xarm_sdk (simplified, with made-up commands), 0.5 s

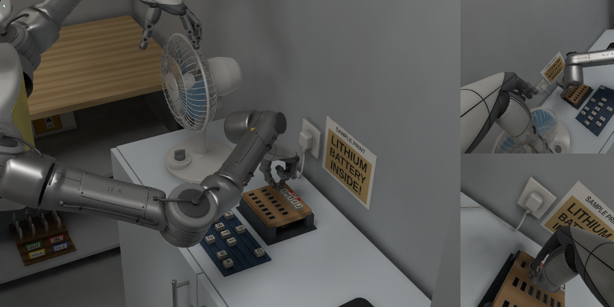R 720 53 886, 1 0 -100, 96 29 0, 1, tips 17 39 132, 17 65 133, 7 47 77, -11 43 69. L 464 145 1248, 0 0 -100, -100 0 0, 104, tips 9 10 133, 25 -112 135, 6 -113 135, -11 -113 131. Base. Camera 355 -1420 1990, 13 82 -56, 99 -16 1
right.set_servo_cartesian([720.4, 53.4, 886.4, 179.7, 0.1, 106.6])
right.set_gripper_position(7)
right.move_thumb(16.8, 38.8, 132.1)
right.move_index(17.3, 64.9, 133.2)
right.move_middle(7.2, 46.9, 76.7)
right.move_ring(-10.6, 43.3, 68.6)
left.set_servo_cartesian([464.5, 144.7, 1247.9, 179.9, 0.0, -90.0])
left.set_gripper_position(850)
left.move_thumb(8.8, 9.9, 133.1)
left.move_index(24.9, -112.5, 134.8)
left.move_middle(6.5, -112.6, 135.3)
left.move_ring(-11.4, -113.3, 131.3)
base.move(0.0, 0.0, 0.0)

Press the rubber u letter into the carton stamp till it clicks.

right.set_servo_cartesian([710.1, 51.2, 873.1, 180.0, 0.1, 106.6])
right.set_gripper_position(118)
right.move_thumb(15.5, 28.9, 134.6)
right.move_index(16.2, 72.4, 135.1)
right.move_middle(6.2, 46.9, 79.9)
right.move_ring(-10.6, 43.4, 71.1)
left.set_servo_cartesian([464.2, 144.4, 1248.0, 179.9, 0.1, -90.0])
base.move(0.1, 0.0, 0.0)
